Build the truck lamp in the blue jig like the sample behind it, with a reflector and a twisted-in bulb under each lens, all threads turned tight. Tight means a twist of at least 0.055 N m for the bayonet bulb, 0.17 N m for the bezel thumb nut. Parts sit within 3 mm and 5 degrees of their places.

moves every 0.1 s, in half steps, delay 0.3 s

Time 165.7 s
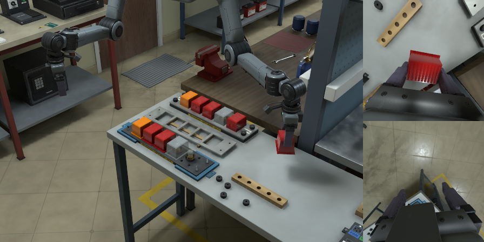C534 R369733653500600500467500595094e415696729 L590751584501600500523500597073e552700667

L389510517501540502500
L389508517501514502500
L389508517
L389510517
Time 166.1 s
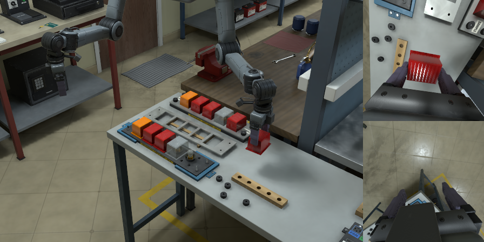C534 R369733653500600500467500595094e415696729 L565752588501600500567500575073e544703677

L389510517
L389508517
L389508517
L391508516
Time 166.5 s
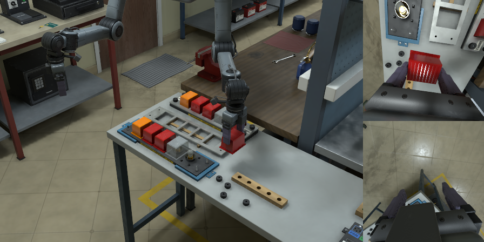C534 R369733653500600500467500595094e415696729 L541754591501600500568499573073e541704682

L400512515
L413518513
L442522509
L470520505
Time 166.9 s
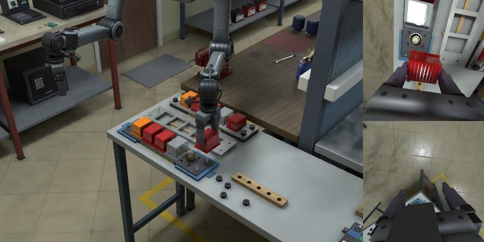C534 R369733653500600500467500595094e415696729 L516756595501600500568499573073e539704682

L489512502
hold
L499500498
hold
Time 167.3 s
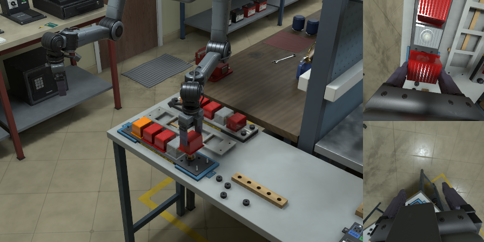C534 R369733653500600500467500595094e415696729 L505761597501600500568499573073e537704682

L500502500
L502512499
L502524499
L500530500
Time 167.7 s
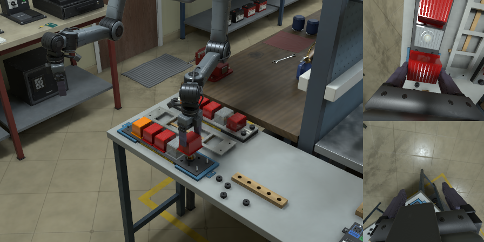C534 R369733653500600500467500595094e415696729 L505761597500600500568500573073e536704682

L500532500
L500538500
L499544498
L500538500
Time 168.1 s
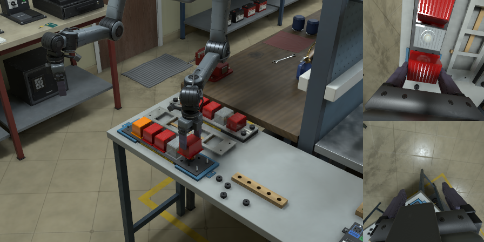C534 R369733653500600500467500595094e415696729 L505767597500600500568500573073e535704682

L500526500
L500512500
L500504500
hold
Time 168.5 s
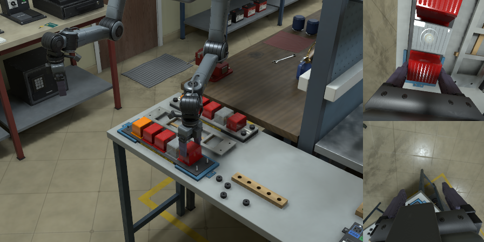C534 R369733653500600500467500595094e415696729 L505775597500600500568500573073e533703681

hold
L500500500500500500511
hold
hold
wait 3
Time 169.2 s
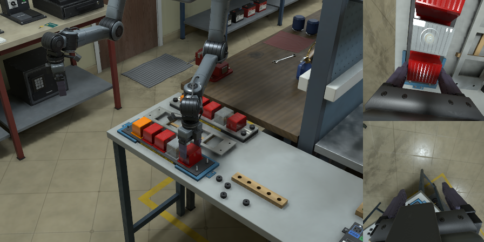C534 R369733653500600500467500595094e415696729 L505776597500600500568500573077e533703681

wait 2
R512504504 L500488500
R526512511500500500486 L503472501500504500500
R547524522 L511458502500518500500
R565532530 L519452507500536500495
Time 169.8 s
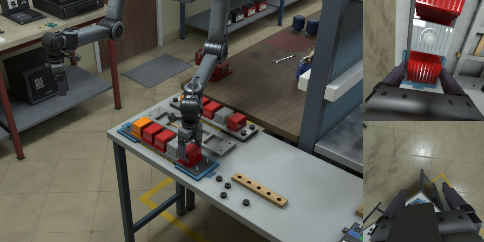C534 R370734653500600500467500595094e416697729 L505775597500600500568500573084e533703681

R581538536 L533464510500560500500
R588542540 L544484512502582499500
R590544544500498500500 L548498514500592500500
R589544542500490500500 L548504514500592500500
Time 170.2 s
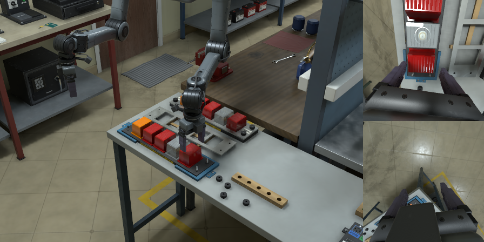C534 R383740659500600500467500594080e423701739 L509766598500600500586500551084e537704684

R588542540502458499500 L546506515500592500500
R586540537500426500500 L546504513500592500500
R586540537500412500500 L546506513500592500500
R586542540502408499500 L548506514500592500500e504500499
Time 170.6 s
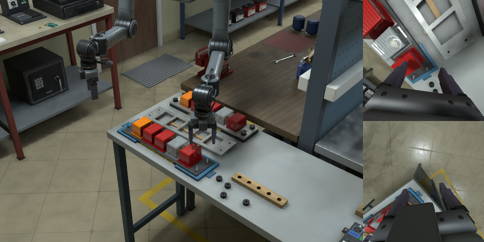C534 R403750668499600500454499589080e432704754 L520766601500600499599500483079e539704689

R584542538502408499500 L548506514500592500500e507500496
R584540538499408498500 L546508513502592499500
R584540538499408498500 L545512514502592499500
R586542540500408500500 L546514513500592500500
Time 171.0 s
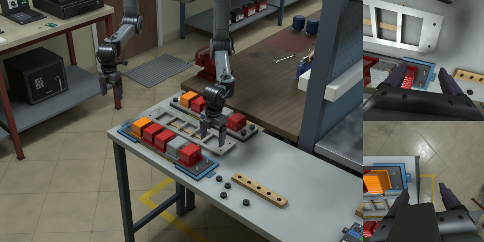C534 R422759677499600500408499539080e437704766 L530767604500600499564499423079e541704690

R586540537500410500500 L548516512500592500500
R583540536502412499500 L548520514500592500500
R576544532502420499500 L545524514500590500500
R563544528499432498500 L544530512502584499500
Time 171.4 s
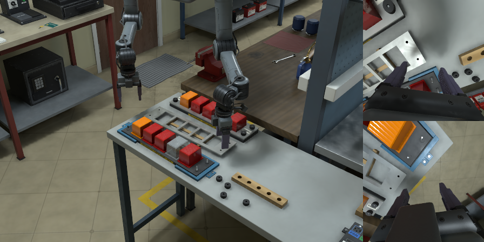C534 R442768685499600500405499469080e434703774 L541771607500600499498499400079e547704688

R541538519499456498500 L533530510502562499500
R518528510500478500500 L519526507501538502500e547486498
R506514501500492500500 L507516503499518503500
R500504500
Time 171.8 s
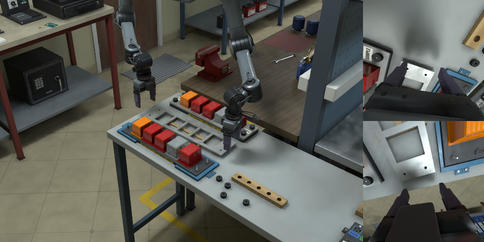C534 R455777692500600499432499427080e425703773 L550777610501600500441500419079e566700685

R500500500
hold
hold
hold
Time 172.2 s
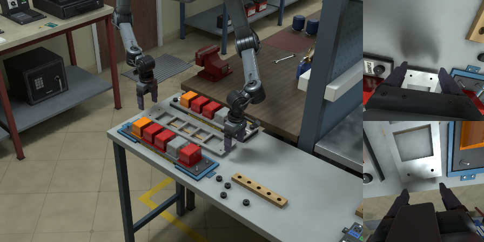C534 R456779692500600499435499424080e424703772 L551779610499600500435499424079e568699685

hold
L497498499
hold
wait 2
R502514499 L500514500
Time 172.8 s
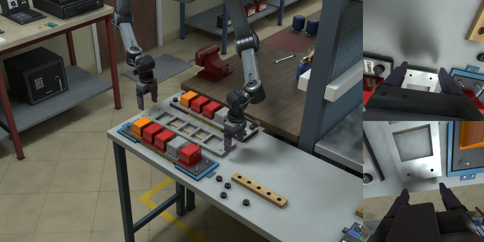C534 R456779692500600499435499424080e424703772 L550778610499600500435499424079e568699685

R503528501 L498528501500502500500
R502532499 L500532500
R502530499 L498530501
R504520495 L495522503
R509510492 L491510508
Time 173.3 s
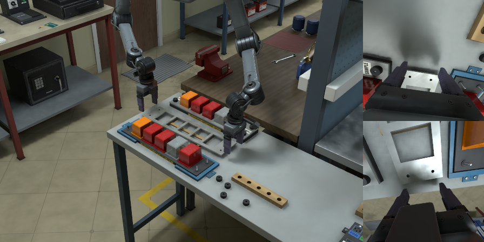C534 R456783692500600500435499424080e422703770 L550782610499600500434499425079e570699685

R514504489 L487504513
R515502490 L487500513
R515500490 L488502510
hold
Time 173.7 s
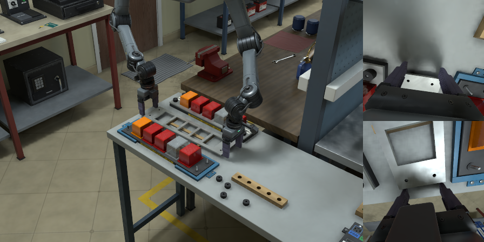C534 R458786691500600499435499424080e422703767 L549786611499600500434499425080e571698685

hold
L487504513
R515498490
R515492490 L487496513
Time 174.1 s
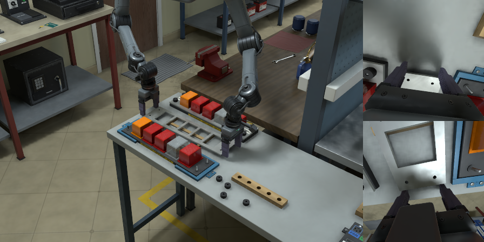C534 R458787691498600501435499424080e422703766 L549786611501600498434499425079e571698686

R515480490 L489486512
R513458487 L488468510
R512442485 L485452507e461514506
R509432480497502495500 L478442500e442520495
R500432471 L470442491e413522480
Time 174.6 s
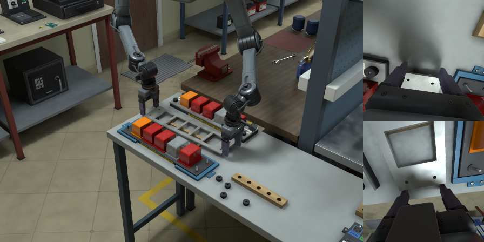C534 R458784691498600501435500424080e423703768 L549783612501600498435499424079e570699687

R487446454 L457456471502502503500e396520465
R472464439497502495500 L440476456e404510455
R467480431497504495500 L432490444503502505500e432502454
R466490426 L430498440503504505500e458494453
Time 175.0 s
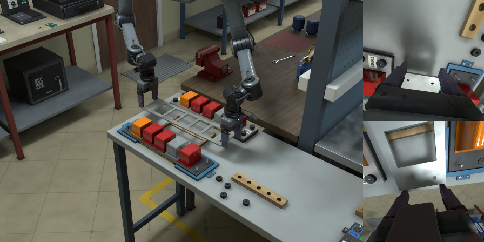C534 R456772688498600501434500425080e430704770 L547770608502600498434500425080e556703683

R464494426495504496500 L430504440e478490448
R464494426 L429504442
R470492431494504494500 L435502447503502505500
R478492440 L443502456503502505500
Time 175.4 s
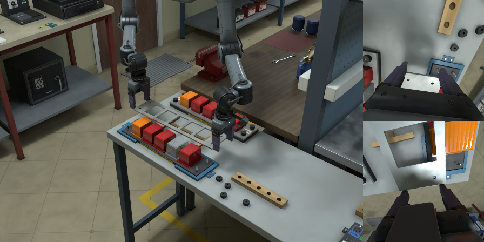C534 R445769676498600502433500426080e434705760 L535768595502600499433500426080e548701672

R488494455 L456504473
R496494469495502496500 L469504489501502504500
L478504500
R510494486 L483502506
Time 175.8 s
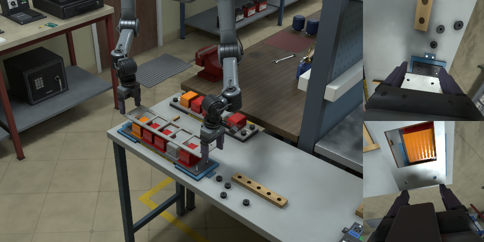C534 R437769665498600502432500427080e433704751 L525768582502600499432500427080e547698660

hold
L485502510503500505500
hold
hold
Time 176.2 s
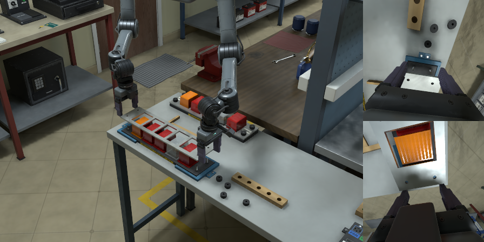C534 R435769663498600501432500427080e433704750 L523768580502600498432500427080e547697659

R513506487 L484516508
R511518488 L483528506503502505500
R512524490 L481536508
R512528490495502496500 L482538509
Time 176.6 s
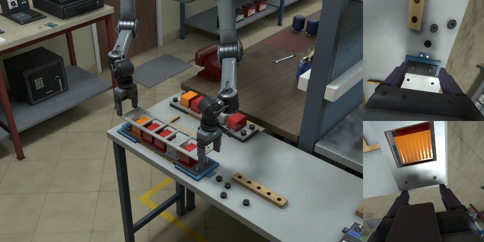C534 R435769663498600501432500427080e432704749 L523768580502600499432500427080e547697658

R514530489 L485540510
R513528487 L487538509
R513522487 L487532509
R511516488 L485526510
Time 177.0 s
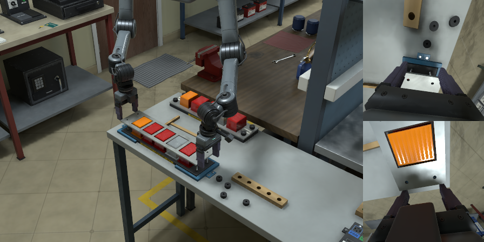C534 R435776664498600501431500427080e429704749 L522775580501600499431500428080e550696656

R513514487 L485524510
R513512487 L487522509
R513510487 L487518509
R513508487 L488516510
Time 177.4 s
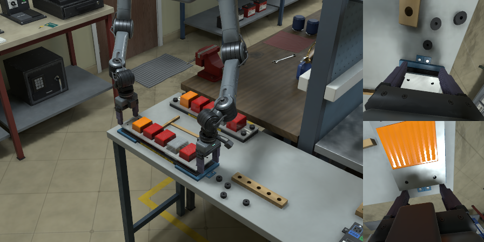C534 R435782664498600501431500427080e426703747 L522782580501600499431500428080e551695654

R511502488
hold
hold
R507498493 L492502505
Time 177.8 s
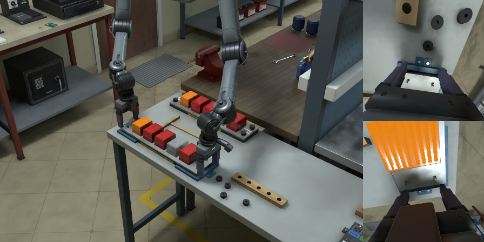C534 R435785663498600501431500427080e425703746 L522785580501600499431500428080e551694654

R502500499 L497500499
R497498502 L502498496
R491498508 L507498493
L507498493500500500500
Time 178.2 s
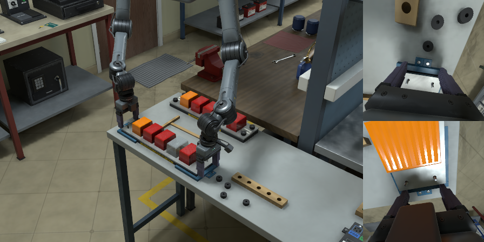C534 R435785663499600500431499427080e425703747 L522785580500600499431500428079e550694653

hold
hold
hold
hold
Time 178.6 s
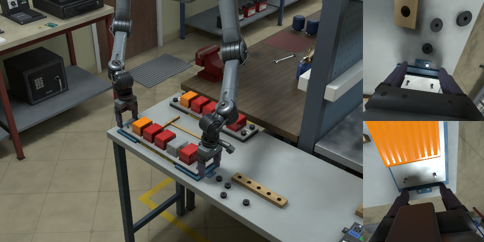C534 R434785665500600499431499428080e425703749 L523785579500600500431500428079e551693652

R500486500 L500494500
R494472499500502500500 L502486499
R478456495500506500500 L502484499
R454448492502510499500 L502484499500496500460
R425458487503518501500 L504478495500486500460
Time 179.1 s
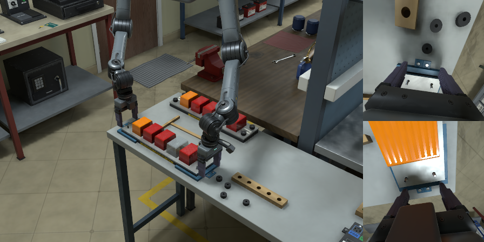C534 R434782664500600499431499428080e426704750 L524783578500600500431499428079e551694652

R404470484501524502500 L509470492500476500460
R394476481500524500500 L511466488500470500500
R394478481500524500500 L512468490500470500500
R396478479500526500500 L516472485500472500500e484504505
